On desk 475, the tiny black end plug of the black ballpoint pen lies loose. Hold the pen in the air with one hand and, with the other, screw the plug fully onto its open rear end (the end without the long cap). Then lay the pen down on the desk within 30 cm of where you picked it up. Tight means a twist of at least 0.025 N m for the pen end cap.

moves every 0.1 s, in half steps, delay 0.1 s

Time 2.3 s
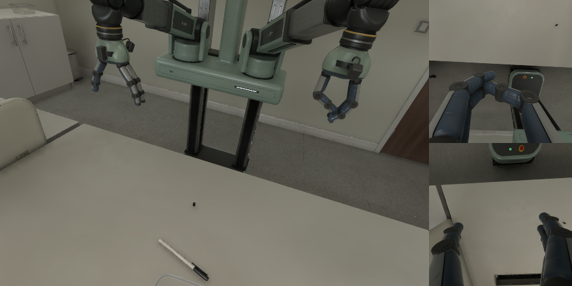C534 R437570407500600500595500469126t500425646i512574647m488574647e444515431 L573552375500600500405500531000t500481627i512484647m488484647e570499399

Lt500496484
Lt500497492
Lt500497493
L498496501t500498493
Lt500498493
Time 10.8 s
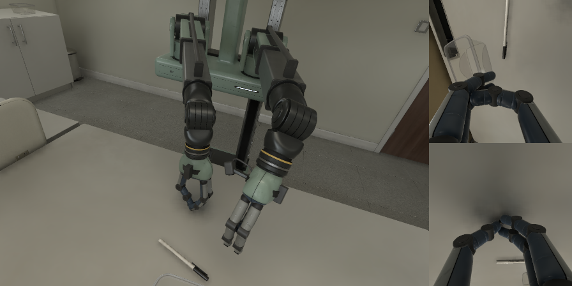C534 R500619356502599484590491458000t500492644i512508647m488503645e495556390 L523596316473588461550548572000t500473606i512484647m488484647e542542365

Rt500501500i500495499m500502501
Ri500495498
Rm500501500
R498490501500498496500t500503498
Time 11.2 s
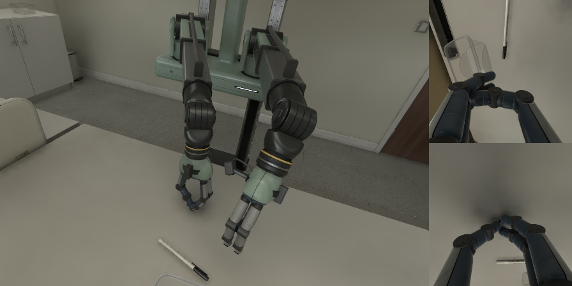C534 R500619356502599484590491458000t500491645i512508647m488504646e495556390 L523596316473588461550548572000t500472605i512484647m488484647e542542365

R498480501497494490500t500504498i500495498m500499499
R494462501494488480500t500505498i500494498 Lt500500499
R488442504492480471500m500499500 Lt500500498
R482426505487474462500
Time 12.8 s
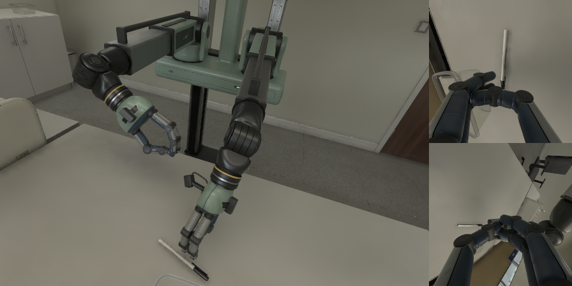C534 R483578361580554473560424526000t500493645i512507647m488501645e443544401 L503612321472587459550550571000t500473606i512484647m488484647e526556370

R452476516473484474500t500508497i500490496m500497499 Lt500500498
R463486512480490479500t500504499i500493497m500501500
R475492508486494487500t500503499 Lt500499500
R487498505492496493500
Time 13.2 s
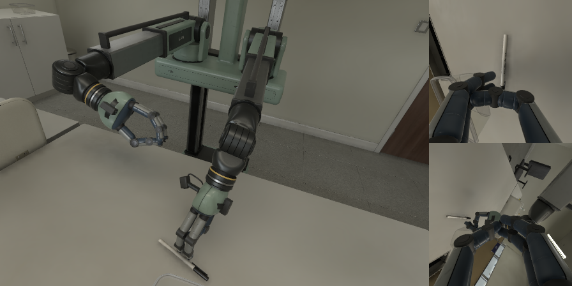C534 R476574363589537473546421542000t500492645i512507647m488502645e431549403 L501613321472587459550550571000t500473605i512484647m488484647e524557370

R493498504
R498498501499498498500i500494497
Lt500499499
Lt500499498
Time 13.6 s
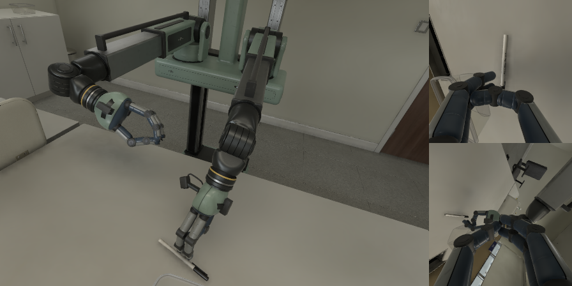C534 R474574364590535474543421544000t500492645i512507647m488502645e428551403 L501613321472587459550550571000t500473606i512484647m488484647e524557370

hold
Lt500499500
hold
hold
R501498502
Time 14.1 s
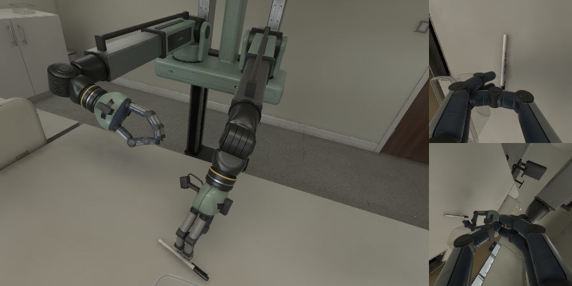C534 R474574364590535474543421544000t500492645i512508647m488502645e428551403 L501613321472587459550550571000t500473605i512484647m488484647e524557370

Lt500500499
Lt500500498
hold
Lt500499500
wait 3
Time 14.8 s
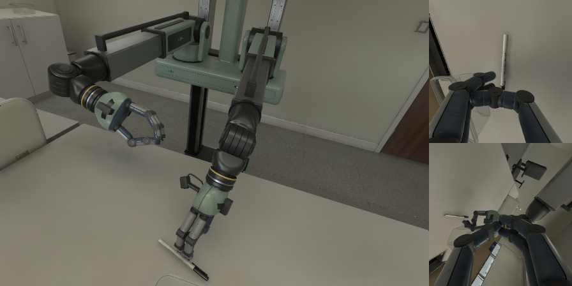C534 R475574364590535474543421544000t500492645i512508647m488502645e428551403 L501613321472587459550550571000t500473605i512484647m488484647e524557370

Lt500499499
Lt500499498
hold
Lt500499500
L496504500
L492514497502500499500
L487526496
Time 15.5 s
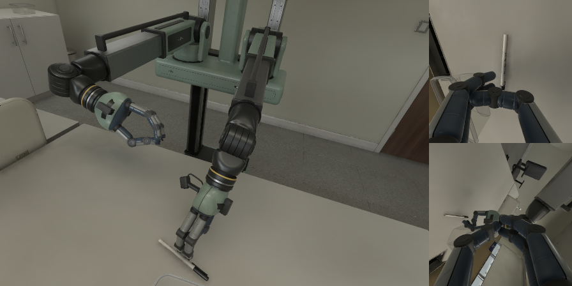C534 R475574364590535474543421544000t500492645i512508647m488502645e428551403 L501613321472587459550550571000t500473605i512484647m488484647e524557370

L486536494504500498500t500500499
L487534493t500500498
L493526495
L499512503504500498500t500499500
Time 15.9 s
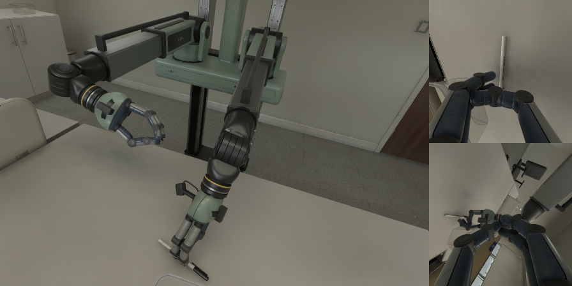C534 R475574364590535474543421544000t500492645i512508647m488502645e428551403 L499619320472588460550548572000t500473605i512484647m488484647e522561368

L506504512506500495500
L511498526510500493500
L512494537515500490500
L513494543517500489500t500499499
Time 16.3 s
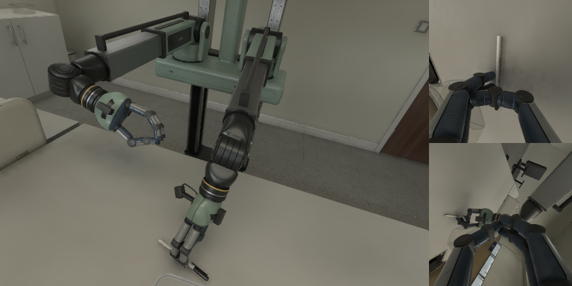C534 R475574364590535474543421544000t500492645i512508647m488502645e428551403 L500620321474589463551545573000t500473605i512484647m488484647e521562368

L512494545518500486500t500499498
L513494547519500485500
L514492549519500485500t500499500
L515494551520500487500
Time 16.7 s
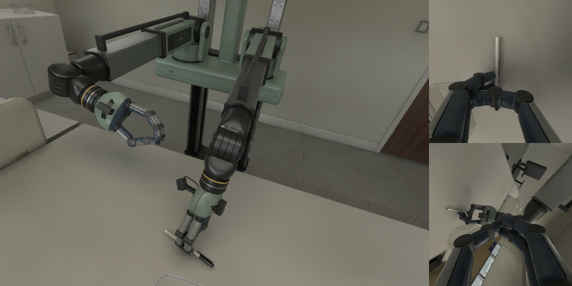C534 R475574364590535474543421544000t500492645i512508647m488502645e428551403 L502620329481594472554534577000t500473605i512484647m488484647e520559370

L515494551520500487500
L512494545519500488500
L510494537517500489500t500500499
L508496528512500492500t500500498
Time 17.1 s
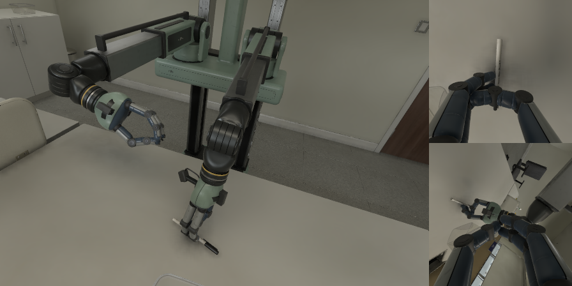C534 R475574364590535474543421544000t500492645i512508647m488502645e428551403 L505619337487598482556522580000t500473606i512484647m488484647e519557372

L503494519508500494500
L499486507t500499500
L494476497
L492468488
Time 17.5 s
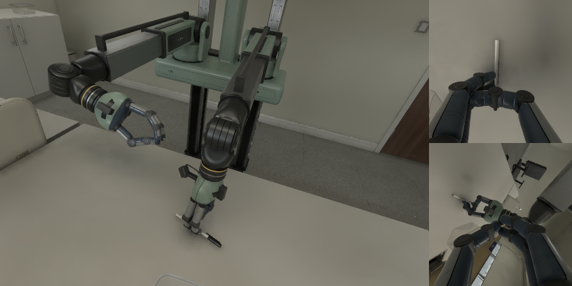C534 R475574364590535474543421544000t500492645i512508647m488502645e428551403 L505619341491599487556515581000t500473605i512484647m488484647e518555372

L491464487
L493472490t500499499
Lt500500498
Lt500500499
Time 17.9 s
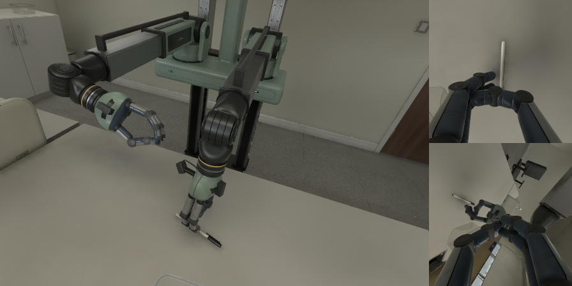C534 R475574364590535474543421544000t500492645i512508647m488502645e428551403 L504614339492599488557515581000t500473605i512484647m488484647e516551370

Lt500499500
hold
hold
L497494504502500499500t500520516i500484491m500484491
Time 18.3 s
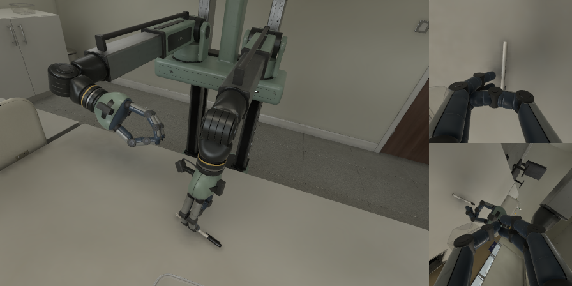C534 R475574364590535474543421544000t500492645i512508647m488502645e428551403 L504613338492599488557515581000t500473605i512484647m488484647e516551370

L494490505504500498500t500546524i500484484m500484484
L482494514504500495500
L474500520506500495500i500497491m500497491
L469508523507500492500i500506497m500506497
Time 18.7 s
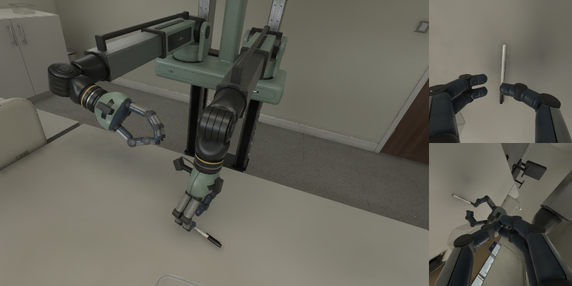C534 R475574364590535474543421544000t500492645i512508647m488502645e428551403 L502612340493599490557513581025t500512628i512470632m488470632e515550370

Rt500505498i500495498 L469510523507500492500t500503501i500512499m500512499
L473510518506500495500t500499499i500501499m500501499
L481508515504500495500t500500501i500504500m500504500
L485506510t500502500i500501500m500501500
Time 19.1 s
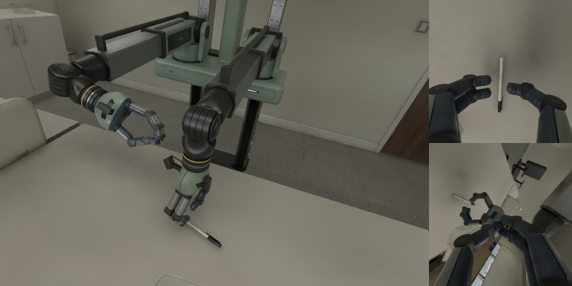C534 R475574364590535474543421544000t500492645i512508647m488503645e428551403 L498614343497600493557507582023t500518629i512477630m488477630e508551371

Lt500500499i500504499m500504499
Lt500496497i500505498m500505498
L499500503t500499500i500504500m500504500
Lt500501500i500501500m500501500
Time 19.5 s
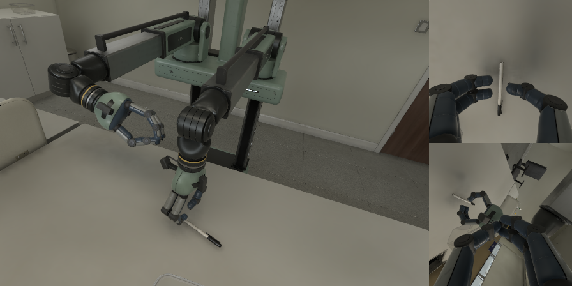C534 R475574364590535474543421544000t500492645i512508647m488503645e428551403 L496615344498600494557506582018t500517628i512481629m488481629e506552371

Lt500502502i500501501m500501501
Lt500499500i500501500m500501500
Lt500501501i500499501m500499501
Li500500501m500500501
Lt500501501
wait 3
L502504499
L504512498500498500500
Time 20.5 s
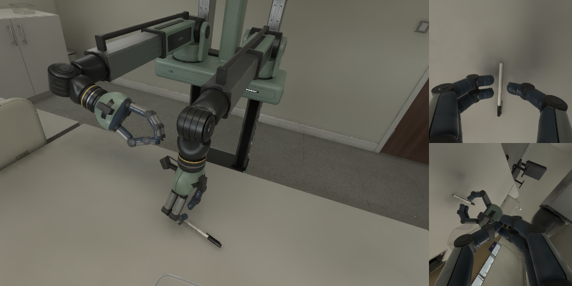C534 R475574364590535474543421544000t500492645i512508647m488503645e428551403 L496615344498600494557506582019t500519630i512482631m488482631e506552371

L506526495
L506536495500496500500
L504538495
L504534498498498501500
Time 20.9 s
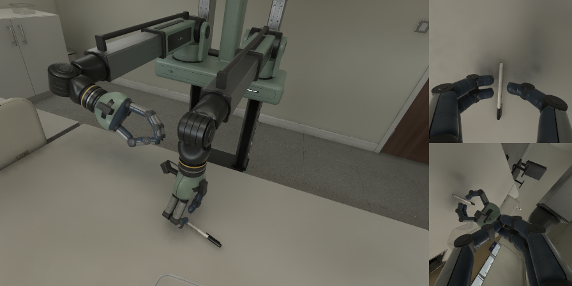C534 R475574364590535474543421544000t500492645i512508647m488503645e428551403 L497619343498600494556506582019t500519630i512482631m488482631e507555371

L502524499
hold
L500508500
hold
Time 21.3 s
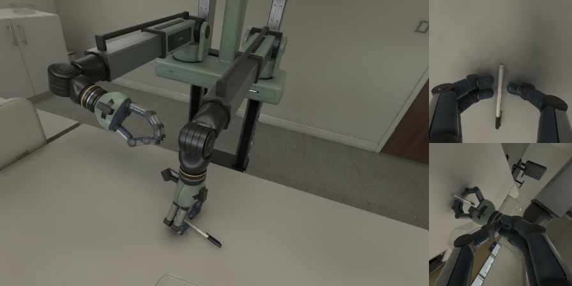C534 R475574364590535474543421544000t500492645i512508647m488503645e428551403 L497624343498600493556507583019t500518630i512482631m488482631e507559370

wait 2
Lt500495500i500505500m500505500
hold
Li500505500m500505500
Lt500498501i500505500m500505500
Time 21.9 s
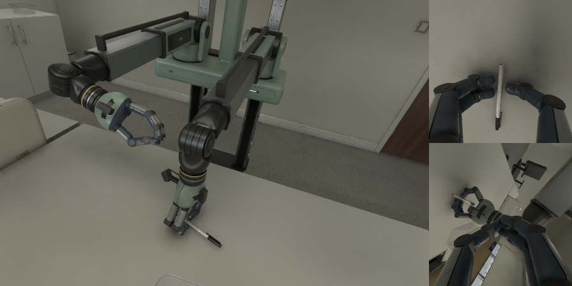C534 R475574364590535474543421544000t500492645i512508647m488503645e428551403 L497624343498600493556507583012t500515629i512485631m488485631e507560370

Lt500498501i500505500m500505500
Lt500498501i500505500m500505500
Lt500497501i500506500m500506500
Lt500501500i500501499m500501499
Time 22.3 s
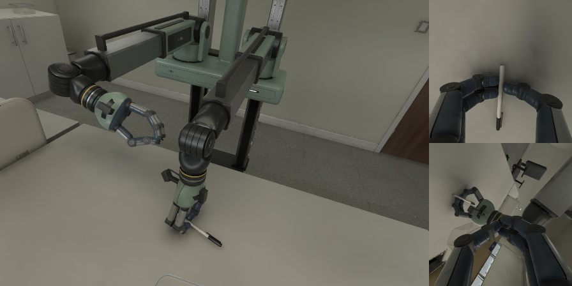C534 R475574364590535474543421544000t500492645i512508647m488503645e428551403 L497624343498600493556507583004t500512629i512491631m488491631e507560370

Lt500499499i500502498m500502498
Lt500498498
L501500502t500497498i500503498m500503498
Lt500497499m500503499
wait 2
L500492500
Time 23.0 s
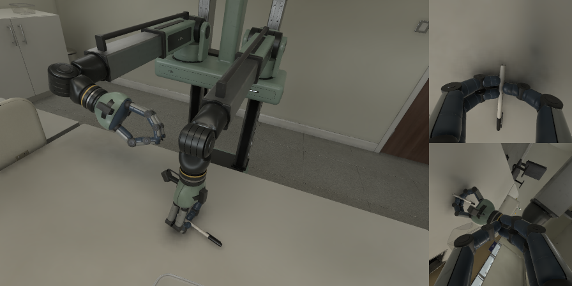C534 R475574364590535474543421544000t500492645i512508647m488503645e428551403 L497624343498600493556507583003t500512629i512492630m488492631e507560370

L500484500
L500474500i500502499
L501466502t500496499i500502500
L501462502504496507500t500496498i500503500m500503499
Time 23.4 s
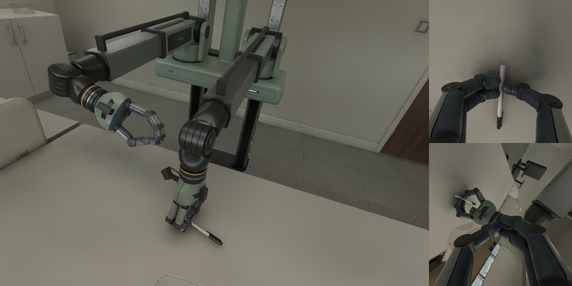C534 R475574364590535474543421544000t500492645i512508647m488503645e428551403 L497622343498600493556507583002t500512629i512492630m488492631e507558370

L501460502508492516500t500495497i500504499m500504498
L504448503514486531500t500494497m500505498
L506438508519480542500t500494496i500505497
L508428516525478548500t500493496m500505497
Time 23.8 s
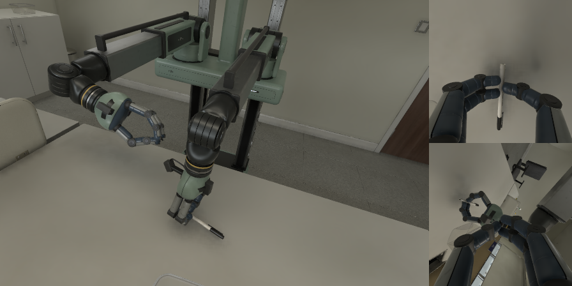C534 R475574364590535474543421544000t500492645i512508647m488503645e428551403 L497615343488599498551508586002t500511630i512492631m488493631e511553369

L506426524528478553500
L505430536530482554500t500492495i500506497m500506497
L504436543530484554500
L502448548530488550500t500491494i500507496m500507496
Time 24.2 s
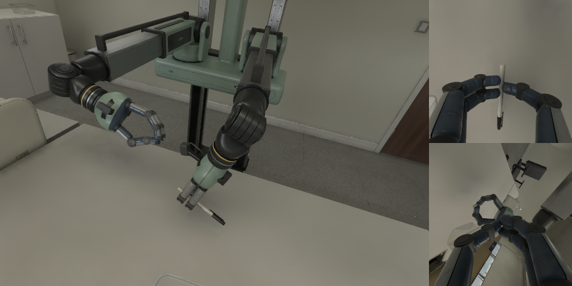C534 R475574364590535474543421544000t500492645i512508647m488503645e428551403 L498604348460591509538507592001t500511630i512492631m488493631e525547367

L499460550527490544500
L494472546524494537500
L492482536517496529500t500490493i500508495m500508495
L490490525513498520500
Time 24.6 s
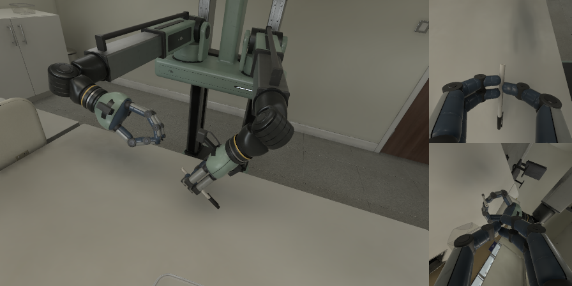C534 R475574364590535474543421544000t500492645i512508647m488503645e428551403 L497597356439577519531502595001t500511630i512492631m488493631e537548369

L491496514507498514500
Lt500488492i500509495m500509495
L497498504502500504500
Lt500488491i500510494m500510494
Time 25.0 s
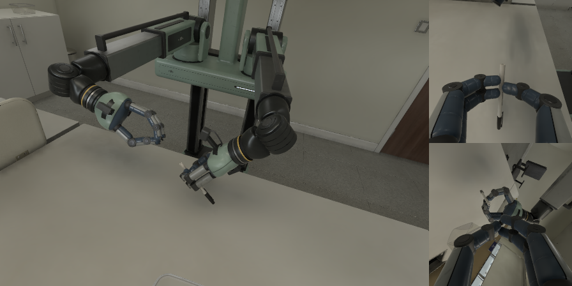C534 R475574364590535474543421544000t500492645i512508647m488503645e428551403 L495596358433571521530500595001t500511630i512492631m488492631e539551370

hold
Lt500487490i500511494m500511493
hold
R503502501
R509508500
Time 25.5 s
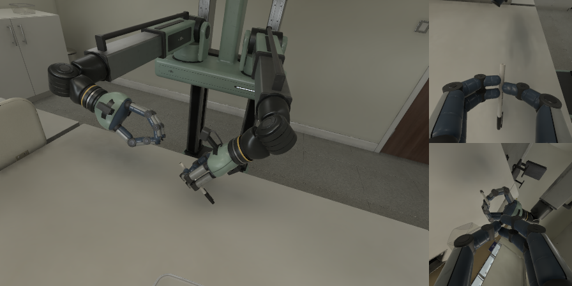C534 R475574364590535474543421544000t500492645i512508647m488503645e428551403 L495596358433571522531500595001t500511630i512492631m488492631e539551370

R519518497
R529530494500502500500
R534536492
R536538491499502503500 Lt500486489i500511493
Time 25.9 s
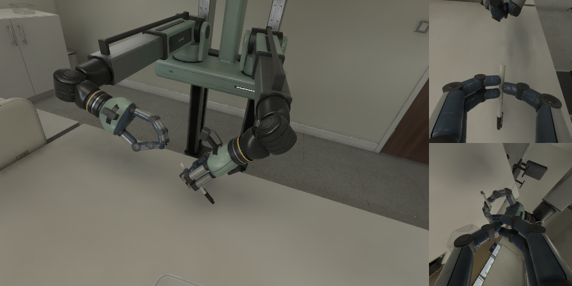C534 R478578363590535474543421544000t500492645i512508647m488503645e430553403 L495596358433571522531500595001t500511630i512492631m488492631e539551370

R534534492
R529526494
R520518494
R512512498500502500500
